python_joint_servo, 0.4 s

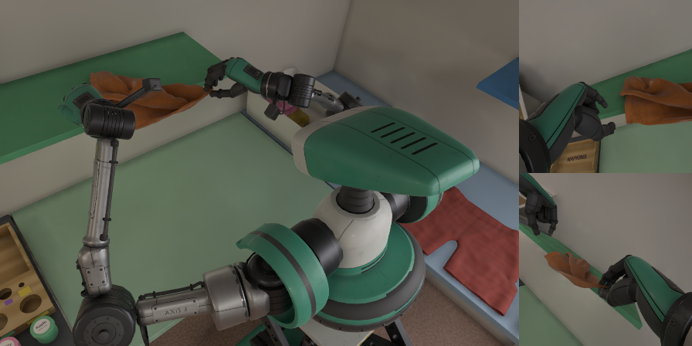R joints 92 25 -49 125 32 -82 55, 480 52 466, 63 35 -69, 62 30 72, 1, tips 16 39 124, 21 55 125, 4 55 125, -12 51 122, -28 53 109. L joints 89 70 -30 111 71 -84 46, 520 312 476, 43 -23 -87, -90 -19 -39, 20, tips 15 -23 124, 15 -71 125, 7 -44 74, -10 -41 66, -22 -39 59. Torso joints 213. Base. Camera -160 515 1015, 48 -50 -72, -65 -76 9
right.servo_j([1.600, 0.441, -0.853, 2.182, 0.558, -1.426, 0.966])
right.gripper.move(0.001)
right.move_thumb(0.016, 0.039, 0.124)
right.move_index(0.021, 0.055, 0.125)
right.move_middle(0.004, 0.055, 0.125)
right.move_ring(-0.012, 0.051, 0.122)
right.move_little(-0.028, 0.053, 0.109)
left.servo_j([1.550, 1.220, -0.526, 1.932, 1.246, -1.463, 0.807])
left.gripper.move(0.020)
left.move_thumb(0.015, -0.023, 0.124)
left.move_index(0.015, -0.071, 0.125)
left.move_middle(0.007, -0.044, 0.074)
left.move_ring(-0.010, -0.041, 0.066)
left.move_little(-0.022, -0.039, 0.059)
torso.move(0.213)
base.move(0.000, 0.000, 0.000)

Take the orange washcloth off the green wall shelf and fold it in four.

right.servo_j([1.600, 0.453, -0.841, 2.190, 0.582, -1.433, 0.955])
right.gripper.move(0.000)
right.move_thumb(0.016, 0.044, 0.122)
right.move_index(0.021, 0.052, 0.123)
right.move_middle(0.004, 0.056, 0.124)
left.servo_j([1.551, 1.219, -0.527, 1.933, 1.245, -1.465, 0.808])
left.move_little(-0.021, -0.040, 0.059)
